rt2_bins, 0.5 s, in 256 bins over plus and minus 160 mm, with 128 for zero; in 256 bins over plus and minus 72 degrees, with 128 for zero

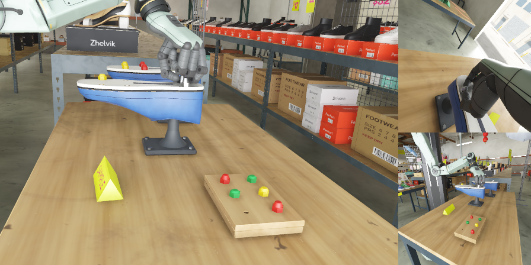R 213 528 155, 0 0 -100, 92 40 0, 2, tips 17 40 128, 25 69 130, 8 54 76, -13 52 68. Base. Camera 932 64 297, -77 56 -29, 57 82 6

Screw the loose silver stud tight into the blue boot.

0 129 130 132 128 128 177 244 121 115 133 126 139 134 128 128 128 128 128 128 128 128 128
